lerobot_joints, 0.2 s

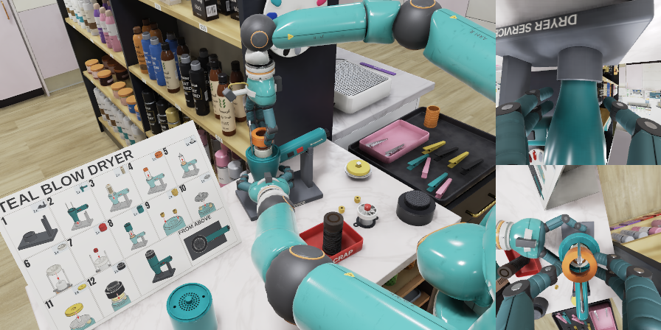R joints 96 64 -81 71 -79 87 -110, 568 -316 206, 2 1 -100, 74 -67 1, 40, tips 0 -28 145, 12 29 146, -12 29 146. L joints 91 -4 -102 43 -40 -10 51, 570 -312 85, 50 -80 -34, 85 53 0, 74, tips 0 46 145, 12 -45 147, -12 -45 147. Torso joints 478. Base. Camera 197 410 735, 40 -69 -60, -89 -45 -8
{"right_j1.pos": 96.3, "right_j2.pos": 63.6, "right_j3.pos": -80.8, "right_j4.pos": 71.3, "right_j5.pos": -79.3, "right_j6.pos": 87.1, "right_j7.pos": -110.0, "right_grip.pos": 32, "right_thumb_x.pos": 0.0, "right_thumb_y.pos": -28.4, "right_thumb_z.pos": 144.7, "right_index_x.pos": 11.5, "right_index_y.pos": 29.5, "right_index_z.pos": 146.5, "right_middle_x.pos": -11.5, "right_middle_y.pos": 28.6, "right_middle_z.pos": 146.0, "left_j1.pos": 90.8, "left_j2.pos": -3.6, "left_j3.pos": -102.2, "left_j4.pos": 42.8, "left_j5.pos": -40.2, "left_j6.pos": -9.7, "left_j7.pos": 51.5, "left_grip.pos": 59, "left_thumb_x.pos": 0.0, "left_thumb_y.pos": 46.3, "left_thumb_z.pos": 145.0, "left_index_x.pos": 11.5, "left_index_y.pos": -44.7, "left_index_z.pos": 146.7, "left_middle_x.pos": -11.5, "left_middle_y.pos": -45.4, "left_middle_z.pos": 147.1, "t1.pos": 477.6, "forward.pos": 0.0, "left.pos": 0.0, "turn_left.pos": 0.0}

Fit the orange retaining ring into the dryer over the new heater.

{"right_j1.pos": 94.1, "right_j2.pos": 63.3, "right_j3.pos": -81.1, "right_j4.pos": 71.9, "right_j5.pos": -80.2, "right_j6.pos": 84.8, "right_j7.pos": -109.7, "right_grip.pos": 20, "right_thumb_x.pos": 0.0, "right_thumb_y.pos": -2.0, "right_thumb_z.pos": 134.9, "right_index_x.pos": 11.5, "right_index_y.pos": 6.6, "right_index_z.pos": 139.7, "right_middle_x.pos": -11.5, "right_middle_y.pos": 7.9, "right_middle_z.pos": 140.1, "left_j1.pos": 91.0, "left_j2.pos": -3.6, "left_j3.pos": -102.3, "left_j4.pos": 42.8, "left_j5.pos": -40.1, "left_j6.pos": -9.6, "left_j7.pos": 51.5, "left_grip.pos": 59, "left_thumb_x.pos": 0.0, "left_thumb_y.pos": 46.5, "left_thumb_z.pos": 145.0, "left_index_x.pos": 11.5, "left_index_y.pos": -45.1, "left_index_z.pos": 146.7, "left_middle_x.pos": -11.5, "left_middle_y.pos": -45.0, "left_middle_z.pos": 147.1, "t1.pos": 477.2, "forward.pos": -0.2, "left.pos": -0.1, "turn_left.pos": 0.0}
